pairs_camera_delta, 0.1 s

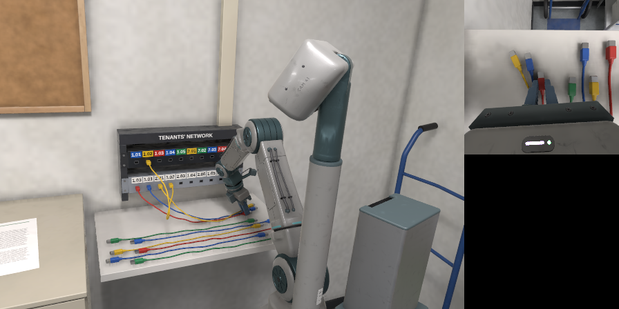R 53 226 1450, 32 82 48, 49 29 -82, 13. Base. Camera 660, 5 -95 -30

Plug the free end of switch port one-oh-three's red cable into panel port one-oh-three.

position x=-15 y=-18 z=-12 rotation rx=-0.6 ry=-2.1 rz=-1.0 grip=-13 | base forward=+0 left=+0 turn_left=+0.0
